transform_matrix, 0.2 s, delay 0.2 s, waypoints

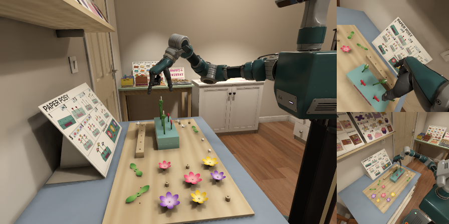R 585 -101 238, 1 -1 -100, 87 50 0, 62, tips 15 -6 125, 15 100 125, 6 43 74, -10 40 66, -21 39 59. Base. Camera 490 691 404, 7 -94 -32, -100 -7 -3
matrix: -0.497 0.867 0.010 0.585 0.867 0.498 -0.012 -0.101 -0.015 0.002 -1.000 0.238; gripper: 0.062; thumb: 0.015 -0.006 0.125; index: 0.015 0.100 0.125; middle: 0.006 0.043 0.074; ring: -0.010 0.040 0.066; little: -0.021 0.039 0.059
base: 0.000 0.000 0.000

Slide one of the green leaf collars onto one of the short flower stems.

matrix: -0.497 0.867 0.010 0.592 0.867 0.498 -0.012 -0.073 -0.015 0.003 -1.000 0.233; gripper: 0.054; thumb: 0.015 0.001 0.124; index: 0.015 0.092 0.125; middle: 0.006 0.044 0.074; ring: -0.010 0.040 0.065; little: -0.021 0.040 0.059
